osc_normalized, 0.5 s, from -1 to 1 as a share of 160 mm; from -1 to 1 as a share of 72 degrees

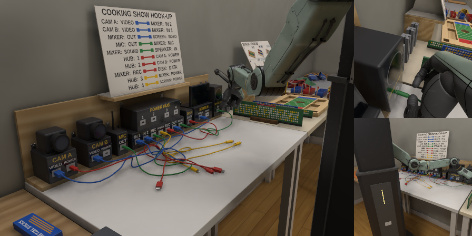R -116 -787 63, 28 -37 -89, -87 -49 -7, 7, tips 21 38 128, 24 76 131, 8 52 84, -14 48 75. Base. Camera 624 500 426, -34 -90 -27, -94 35 -1

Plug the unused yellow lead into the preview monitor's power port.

[0.065, 0.494, 0.089, -0.009, 0.013, -0.123, 0.89, 0.000, 0.000, 0.000, -0.003, -0.008, -0.002, 0.000, 0.008, 0.018, 0.000, 0.001, 0.017, 0.000, 0.000, -0.001]
